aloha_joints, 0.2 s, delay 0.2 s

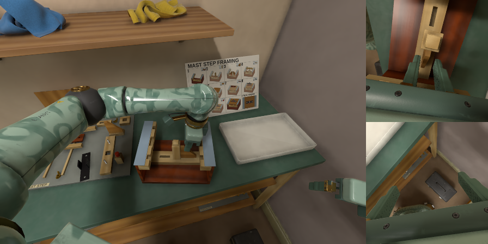R joints 25 60 -26 130 79 -104 79, 441 -311 143, 42 1 -91, 0 -100 -1, 110. L joints 79 25 -83 93 114 -122 38, 477 129 115, -5 16 -99, 95 32 0, 25. Torso joints 317. Base. Head 20 46. Camera 150 27 586, 65 24 -72, 34 -94 0
[1.370, 0.443, -1.457, 1.621, 1.985, -2.130, 0.657, 0.23, 0.443, 1.045, -0.455, 2.267, 1.371, -1.821, 1.385, 1.00, 0.317, 0.000, 0.000, 0.000, 0.348, 0.803]

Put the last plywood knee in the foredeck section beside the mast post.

[1.486, 0.628, -1.446, 1.800, 2.136, -2.163, 0.702, 0.23, 0.443, 1.045, -0.456, 2.267, 1.371, -1.822, 1.386, 1.00, 0.317, 0.000, 0.000, 0.000, 0.347, 0.803]
